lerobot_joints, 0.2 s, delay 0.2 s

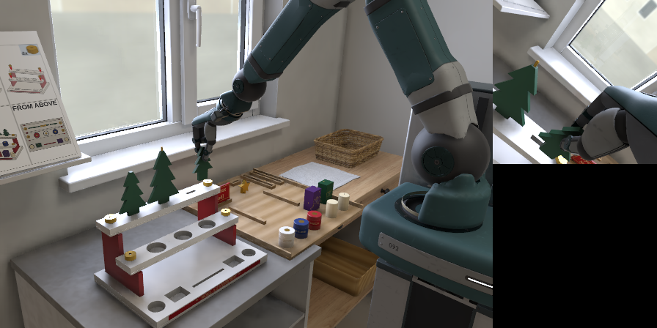R joints 89 25 114 -1 1, 83 -570 1077, 1 -10 -100, 0 -100 10, 0, tips 15 40 125, 16 58 126, 7 45 62. Torso joints 740. Base. Camera 769 206 1439, -69 -63 -35, -68 73 3
{"j1.pos": 89.2, "j2.pos": 24.8, "j3.pos": 114.1, "j4.pos": -1.4, "j5.pos": 1.0, "grip.pos": 0, "thumb_x.pos": 15.5, "thumb_y.pos": 39.6, "thumb_z.pos": 124.7, "index_x.pos": 15.8, "index_y.pos": 57.6, "index_z.pos": 125.5, "middle_x.pos": 6.8, "middle_y.pos": 44.9, "middle_z.pos": 62.3, "t1.pos": 739.8, "forward.pos": 0.0, "left.pos": 0.0, "turn_left.pos": 0.0}

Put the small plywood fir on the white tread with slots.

{"j1.pos": 88.2, "j2.pos": 29.7, "j3.pos": 109.5, "j4.pos": -0.9, "j5.pos": 1.7, "grip.pos": 0, "thumb_x.pos": 17.2, "thumb_y.pos": 50.4, "thumb_z.pos": 121.3, "index_x.pos": 17.9, "index_y.pos": 46.7, "index_z.pos": 121.4, "middle_x.pos": 6.8, "middle_y.pos": 44.9, "middle_z.pos": 62.3, "t1.pos": 739.7, "forward.pos": 0.0, "left.pos": 0.0, "turn_left.pos": 0.0}
